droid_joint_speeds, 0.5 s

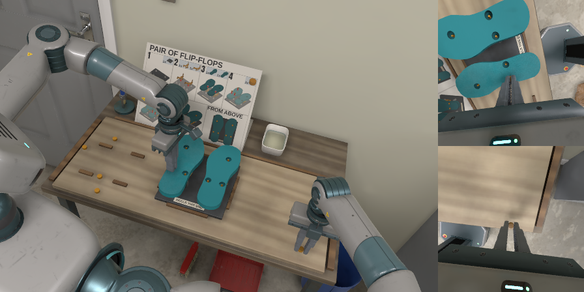R joints 103 76 -111 115 -91 81 -149, 486 -470 62, 0 0 -100, 12 -99 0, 15. L joints 100 13 -101 104 -83 80 -2, 529 -28 110, 0 0 -100, -100 3 0, 3. Torso joints 645. Base. Camera -87 -398 978, 64 24 -73, 43 -90 9

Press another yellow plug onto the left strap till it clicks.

[0.00, 0.00, 0.00, -0.01, 0.01, 0.00, -0.01, 1.00, -0.02, -0.01, -0.01, -0.01, -0.02, -0.01, -0.01, 0.95, -0.001, 0.000, 0.000, 0.000]
